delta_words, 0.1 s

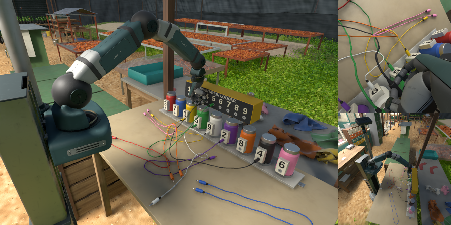R 181 467 996, 53 78 -32, -53 61 59, 0, tips 17 36 106, 19 58 107, 6 41 64. Base. Camera 1540, 0 46 89, 100 0 0

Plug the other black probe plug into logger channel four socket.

R right 6 down 1 away 3 tipnear 1 tipleft 1t504521487i504481487m500500500
